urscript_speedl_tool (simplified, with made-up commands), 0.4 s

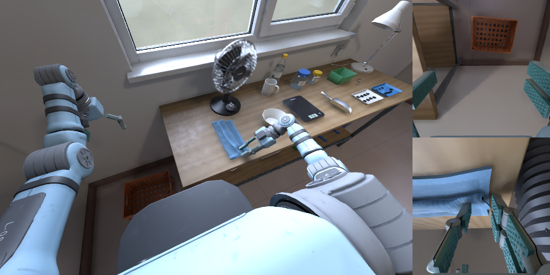R 191 595 358, -67 72 -16, 23 -1 -97, 30. L -396 430 342, 0 100 0, -93 0 -37, 120. Camera 630, 0 80 59, 100 0 0

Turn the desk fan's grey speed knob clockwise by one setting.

right: speedl(in_tool([-0.066, -0.036, -0.038, 0.02, 0.02, 0.02]), a=5)
right: rq_move(192)
left: speedl(in_tool([0.000, 0.000, 0.000, 0.00, 0.00, 0.00]), a=5)
left: rq_move(0)
